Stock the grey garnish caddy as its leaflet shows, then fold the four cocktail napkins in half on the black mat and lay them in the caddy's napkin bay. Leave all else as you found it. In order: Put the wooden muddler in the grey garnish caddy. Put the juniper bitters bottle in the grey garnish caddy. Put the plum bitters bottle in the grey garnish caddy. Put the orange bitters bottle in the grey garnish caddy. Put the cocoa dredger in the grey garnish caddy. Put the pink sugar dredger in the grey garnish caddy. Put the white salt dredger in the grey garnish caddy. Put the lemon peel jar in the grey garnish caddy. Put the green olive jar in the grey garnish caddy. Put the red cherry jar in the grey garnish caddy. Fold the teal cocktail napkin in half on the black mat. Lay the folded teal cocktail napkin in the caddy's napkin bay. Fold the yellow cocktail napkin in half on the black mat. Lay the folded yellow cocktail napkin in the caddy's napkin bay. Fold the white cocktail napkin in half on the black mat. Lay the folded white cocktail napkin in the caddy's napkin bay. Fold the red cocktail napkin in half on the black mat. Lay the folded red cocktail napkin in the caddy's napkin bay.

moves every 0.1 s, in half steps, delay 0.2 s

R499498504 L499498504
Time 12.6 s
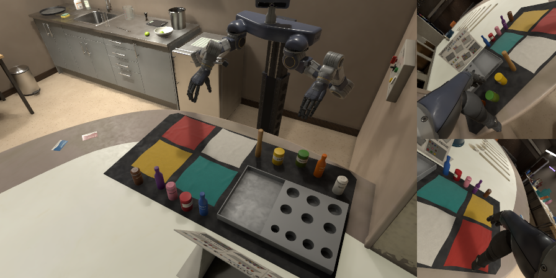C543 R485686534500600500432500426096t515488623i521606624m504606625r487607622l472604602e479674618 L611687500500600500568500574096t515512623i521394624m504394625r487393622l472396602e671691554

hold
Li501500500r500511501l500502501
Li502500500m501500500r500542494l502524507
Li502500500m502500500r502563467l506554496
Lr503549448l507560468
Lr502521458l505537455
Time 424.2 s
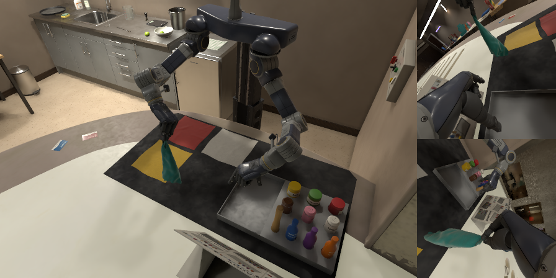C543 R455671435480591465588501453000t508544624i518547624m507545563r490543556l478542551e435655532 L531705407489599499599511502072t515512623i515394624m506456574r490460566l478461559e589685470

hold
R499498504
hold
hold
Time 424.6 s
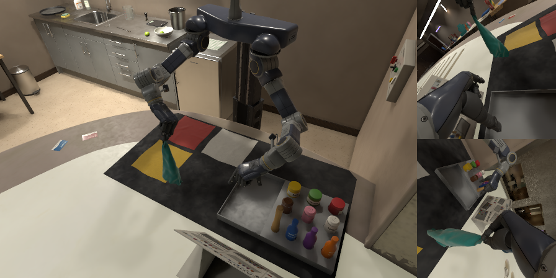C543 R455671435480591464589501454000t508544624i518547624m507545563r490543556l478542551e435655532 L531705407489599499599511502072t515512623i515394624m506456574r490460566l478461559e589685470

hold
hold
hold
hold
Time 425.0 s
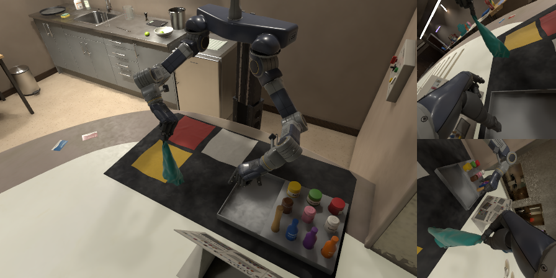C543 R455671435480591464589501454000t508544624i518547624m507545563r490543556l478542551e435654532 L531705407489599500599511502072t515512623i515394624m506456574r490460566l478461559e589685470

hold
hold
hold
hold
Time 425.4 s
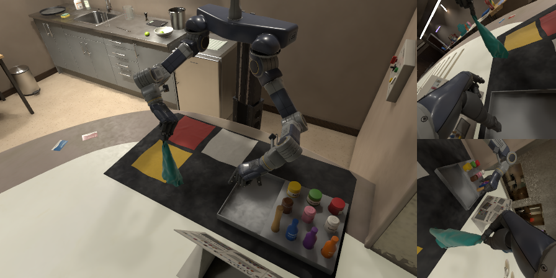C543 R455671435480591464589501454000t508544624i518547624m507545563r490543556l478542551e435654532 L531705407489599499599511502072t515512623i515394624m506456574r490460566l478461559e589685470

hold
hold
hold
hold
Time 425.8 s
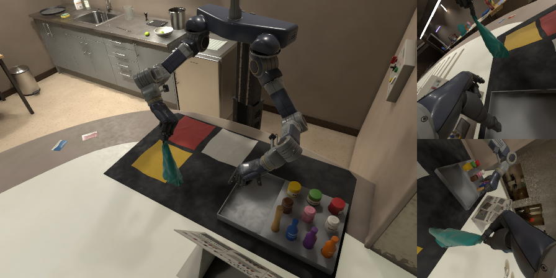C543 R455671435480591464589501454000t508544624i518547624m507545563r490543556l478542551e435654532 L531705407489599499599511502072t515512623i515394624m506456574r490460566l478461559e589685470

hold
hold
hold
hold
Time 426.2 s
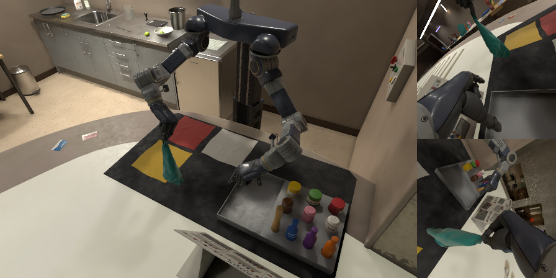C543 R455671435480591464589501454000t508544624i518547624m507545563r490543556l478542551e435654532 L531705407489599499599511502072t515512623i515394624m506456574r490460566l478461559e589685470

hold
hold
hold
hold
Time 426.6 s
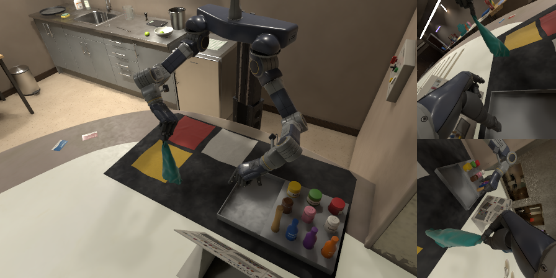C543 R455671435480591464589501454000t508544624i518547624m507545563r490543556l478542551e435654532 L531705407489599499599511502072t515512623i515394624m506456574r490460566l478461559e589685470

hold
hold
hold
hold
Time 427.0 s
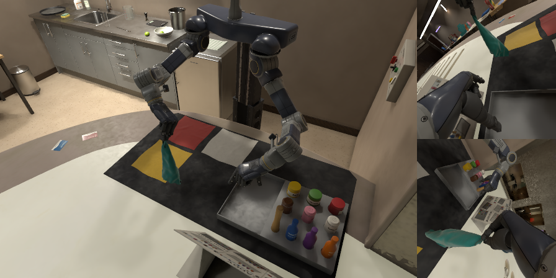C543 R455671435480591464589501454000t508544624i518547624m507545563r490543556l478542551e435654532 L531705407489599499599511502072t515512623i515394624m506456574r490460566l478461559e589685470

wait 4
R495506503
R491512502
R487520502
R488526500
R495532503e499510504
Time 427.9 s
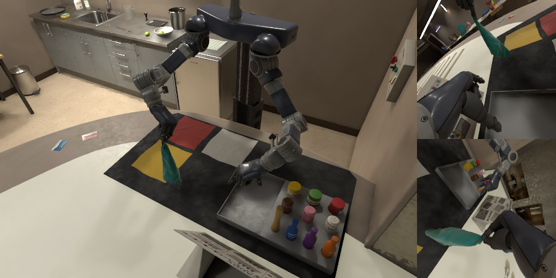C543 R454674435480591464589501454000t508544624i518547624m507545563r490543556l478542551e435656532 L531705407489599499599511502072t515512623i515394624m506456574r490460566l478461559e589685470

R511534506
R530532514
R545528519
R551524520
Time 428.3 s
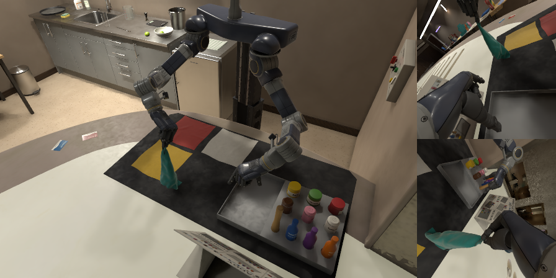C543 R456681435480591465589501454000t508544624i518547624m507545563r490543556l478542551e435660534 L531706407489599500599511502072t515512623i515394624m506456574r490460566l478461559e589684470

R554524518
R552526518
R550528517
R550530517502500498500
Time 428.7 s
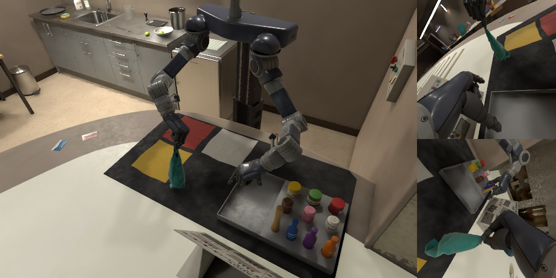C543 R466686438480591464589501454000t508544624i518547624m507545563r490543556l478542551e436665535 L531705407489599500599511502072t515512623i515394624m506456574r490460566l478461559e589684470

R550530517507500497500
R548532517507500495500e511510496
R546534517507500495500
R546534517507500495500
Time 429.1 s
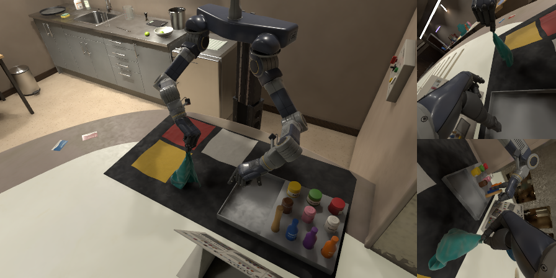C543 R477693441481593467589502454000t508544624i518547624m507545563r490543556l478542551e439670536 L531705407489599499599511502072t515512623i515394624m506456574r490460566l478461559e589684470

R546534515507500495500
R546534515507500495500
R546536517509500496500
R544536516507500495500
